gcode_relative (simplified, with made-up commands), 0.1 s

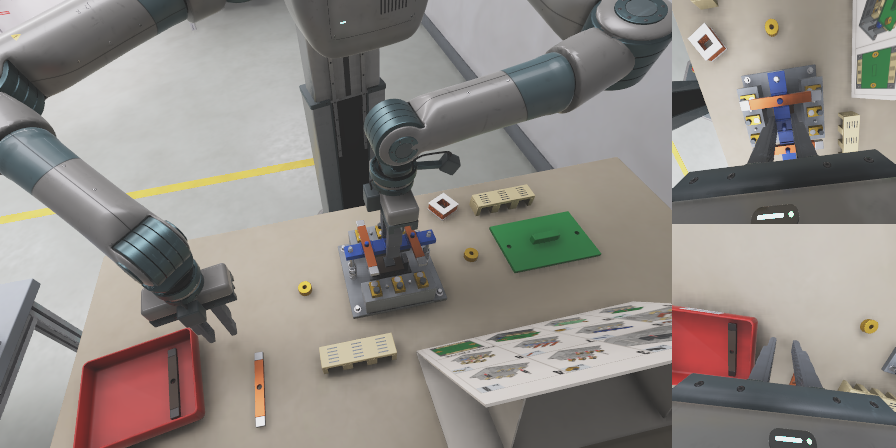R 506 -477 52, 0 0 -100, 2 100 0, 29. L 487 -128 104, 0 0 -100, 99 -17 0, 26. Base. Camera 851 -314 676, -61 15 -78, 34 94 -9

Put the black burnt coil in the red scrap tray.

T2 G91 G1 X0.0 Y0.3 Z7.3 A0.0 B0.0 C0.0 S14.3
